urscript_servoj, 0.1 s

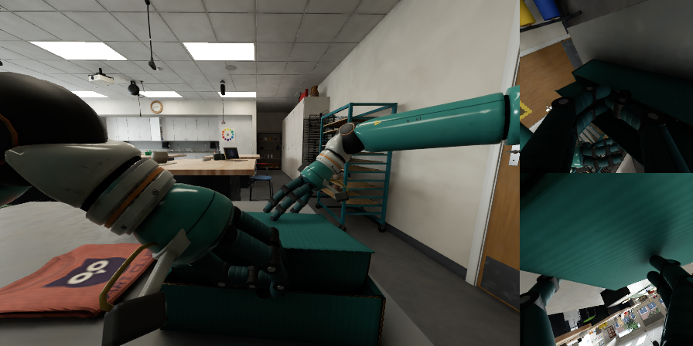R joints 86 52 -66 73 -62 60 67, 592 -81 87, 2 65 -76, -78 48 40, 110, tips 0 -64 146, 12 63 147, -12 63 147. L joints 52 44 -42 133 -125 65 156, 376 -27 95, 22 -71 -67, 34 70 -63, 0, tips 0 6 145, 12 -3 146, -12 -3 146. Torso joints 441. Base. Head -3 8. Camera 197 -5 240, 99 -5 -14, -5 -100 0
servoj([1.4932, 0.9140, -1.1584, 1.2785, -1.0836, 1.0545, 1.1646]) # right
rq_move(33) # right
set_thumb([0.000, -0.064, 0.146]) # right
set_index([0.012, 0.063, 0.147]) # right
set_middle([-0.012, 0.063, 0.147]) # right
servoj([0.9121, 0.7705, -0.7307, 2.3268, -2.1763, 1.1370, 2.7181]) # left
rq_move(255) # left
set_thumb([0.000, 0.006, 0.145]) # left
set_index([0.012, -0.003, 0.146]) # left
set_middle([-0.012, -0.003, 0.146]) # left
set_torso([0.441])
set_base([0.000, 0.000, 0.0000])
set_head([-0.0515, 0.1402])

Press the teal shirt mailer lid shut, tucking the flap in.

servoj([1.4896, 0.9230, -1.1620, 1.3060, -1.0992, 1.0366, 1.1662]) # right
rq_move(64) # right
set_thumb([0.000, -0.057, 0.147]) # right
set_index([0.012, 0.059, 0.147]) # right
servoj([0.9025, 0.7682, -0.7358, 2.3269, -2.1891, 1.1335, 2.7165]) # left
rq_move(254) # left
set_thumb([0.000, 0.004, 0.144]) # left
set_index([0.012, -0.001, 0.145]) # left
set_middle([-0.012, -0.001, 0.145]) # left
